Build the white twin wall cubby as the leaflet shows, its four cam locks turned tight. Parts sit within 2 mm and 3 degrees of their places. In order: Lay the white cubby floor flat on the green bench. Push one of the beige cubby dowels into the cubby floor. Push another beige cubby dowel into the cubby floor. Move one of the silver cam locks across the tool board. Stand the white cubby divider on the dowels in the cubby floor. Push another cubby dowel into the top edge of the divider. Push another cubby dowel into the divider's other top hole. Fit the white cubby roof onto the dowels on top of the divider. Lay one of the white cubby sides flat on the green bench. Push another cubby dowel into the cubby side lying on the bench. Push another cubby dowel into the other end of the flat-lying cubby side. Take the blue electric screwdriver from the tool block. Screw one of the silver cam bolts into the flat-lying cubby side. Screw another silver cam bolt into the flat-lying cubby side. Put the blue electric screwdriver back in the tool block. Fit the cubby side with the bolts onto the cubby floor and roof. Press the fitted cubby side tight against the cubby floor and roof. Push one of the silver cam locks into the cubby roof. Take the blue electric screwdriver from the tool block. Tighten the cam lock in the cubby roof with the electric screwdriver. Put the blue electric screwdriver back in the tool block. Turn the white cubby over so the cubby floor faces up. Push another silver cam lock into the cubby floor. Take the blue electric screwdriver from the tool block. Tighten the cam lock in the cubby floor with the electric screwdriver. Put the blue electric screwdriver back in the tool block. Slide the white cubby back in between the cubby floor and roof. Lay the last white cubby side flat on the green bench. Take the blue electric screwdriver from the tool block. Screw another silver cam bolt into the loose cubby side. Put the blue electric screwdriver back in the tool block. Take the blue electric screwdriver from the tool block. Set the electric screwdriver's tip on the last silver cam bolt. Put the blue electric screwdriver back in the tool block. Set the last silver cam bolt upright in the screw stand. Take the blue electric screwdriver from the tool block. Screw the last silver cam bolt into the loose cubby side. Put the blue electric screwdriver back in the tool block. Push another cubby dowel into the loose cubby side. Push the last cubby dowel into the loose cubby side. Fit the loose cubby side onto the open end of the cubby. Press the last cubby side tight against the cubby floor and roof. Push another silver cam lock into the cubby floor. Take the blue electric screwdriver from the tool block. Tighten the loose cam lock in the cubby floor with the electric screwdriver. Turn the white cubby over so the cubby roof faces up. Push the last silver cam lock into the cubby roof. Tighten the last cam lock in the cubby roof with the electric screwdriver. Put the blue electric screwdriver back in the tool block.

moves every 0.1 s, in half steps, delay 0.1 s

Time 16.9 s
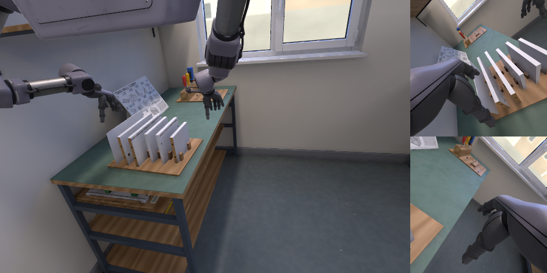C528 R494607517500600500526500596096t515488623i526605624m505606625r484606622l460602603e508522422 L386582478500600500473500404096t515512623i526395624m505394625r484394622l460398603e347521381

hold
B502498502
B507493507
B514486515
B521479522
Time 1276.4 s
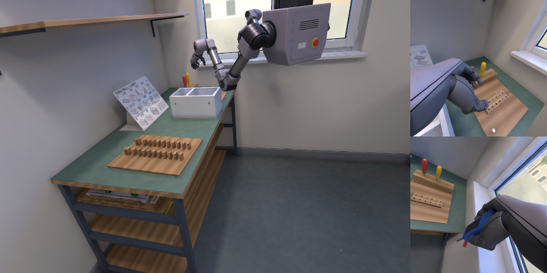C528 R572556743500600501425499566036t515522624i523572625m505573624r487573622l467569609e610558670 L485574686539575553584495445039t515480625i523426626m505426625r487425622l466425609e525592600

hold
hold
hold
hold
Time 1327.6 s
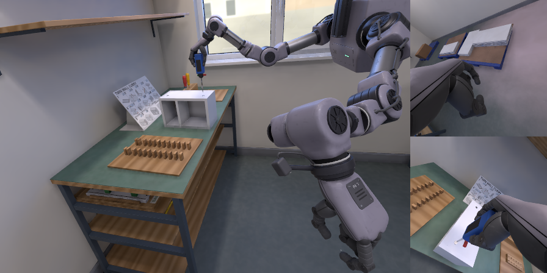C528 R484557574499600499404499527036t515522624i523573626m505573625r487573622l467569609e573553555 L545594314494599512454486588013t515474608i523434609m505456574r489460566l473463559e598561383

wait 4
R499502497503500499500
R498506495505500498500
hold
hold
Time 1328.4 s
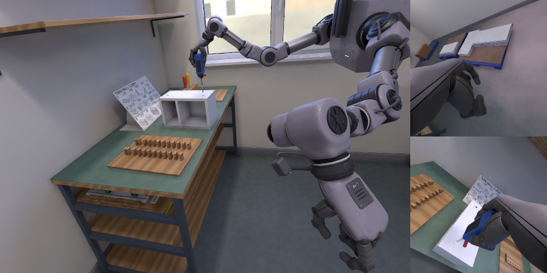C528 R484558573500600501404500527036t515522624i523573626m505573625r487573622l467569609e574553554 L545594314494599512454486588013t515474608i523434609m505456574r489460566l473463559e598561383

Rt505539485r499493498
hold
R500498500
hold
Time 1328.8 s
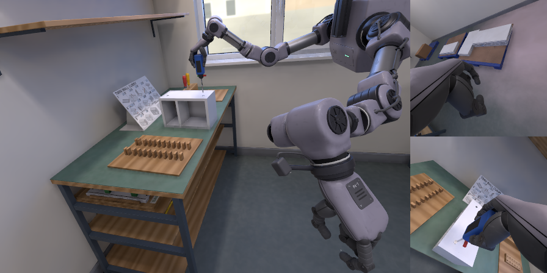C528 R484558573500600501404500527036t515522624i523573626m505573625r487573621l467569609e574553554 L545594314494599512454486588013t515474608i523434609m505456574r489460566l473463559e598561383

hold
R500504500r499494499
R500508500
R497512501
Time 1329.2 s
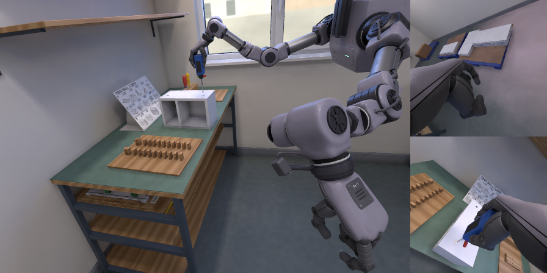C528 R484559573500600501404500527036t515522624i523573626m505573625r487573622l467569609e574554554 L545594314494599512454486588013t515474608i523434609m505456574r489460566l473463559e598561383

R497510501
R499508502
R500506500
R500506500
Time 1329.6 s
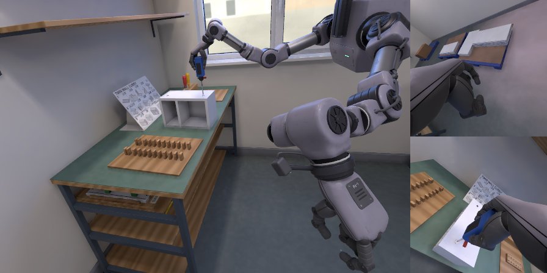C528 R484561574500600501404500527036t515522624i523573626m505573625r487573622l467569609e574555554 L545594314494599512454486588013t515474608i523434609m505456574r489460566l473463559e598561383

R500504500
R500504500
R500506500
R503510499
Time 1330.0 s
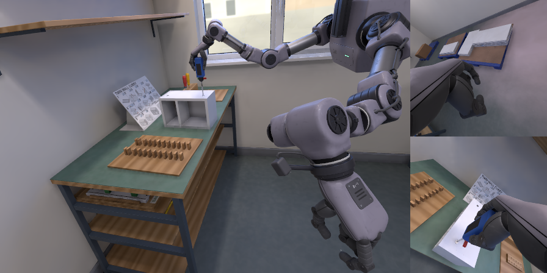C528 R484562574500600501404499527036t515522624i523573626m505573625r487573622l467569609e574556554 L545594314494599512454486588013t515474608i523434609m505456574r489460566l473463559e598561383

R504514500
R504516500
R504520500
hold
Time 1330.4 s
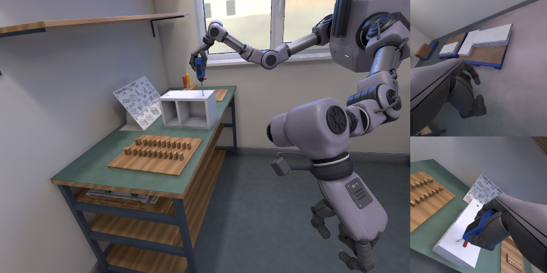C528 R484562574499600501404499527036t515522624i523573626m505573625r487573622l467569609e575557554 L544594314494599512454486588013t515474608i523434609m505456574r489460566l473463559e598561383

hold
hold
hold
hold
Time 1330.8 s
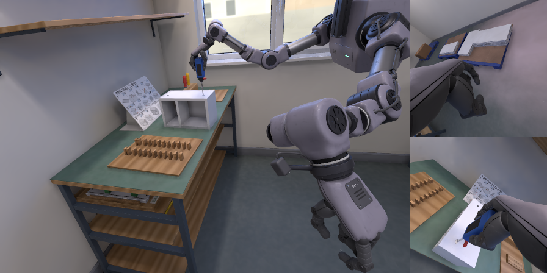C528 R484562574499600501403499526036t513522624i523572626m505574625r487575622l467569609e575557554 L544594314494599512454486588013t515474608i523434609m505456574r489460566l473463559e598561383

hold
hold
Rt509539485i499479493r499492498
hold
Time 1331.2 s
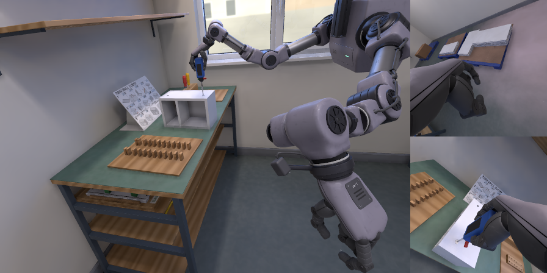C528 R484562574499600501403499526036t512522624i523572625m505574625r487575622l467569609e575557554 L544594314494599512454486588013t515474608i523434609m505456574r489460566l473463559e598561383

Rr499492498
Ri499479494r499493499
Ri499479494r499493499
Ri499479494r499493499
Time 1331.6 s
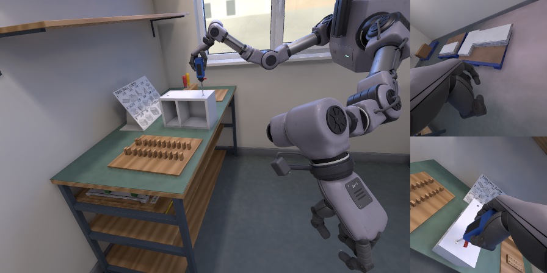C528 R484562574499600501403499526036t514522624i523572625m505574625r487575622l467569609e575557554 L544594314494599512454486588013t515474608i523434609m505456574r489460566l473463559e598561383

Ri499479494r499493499
Rt508539485i499479494r499493499
Ri499479494r499493499
Rt509539485i499479494r499493499
Ri499479494r499493498
Ri499479494r499493498
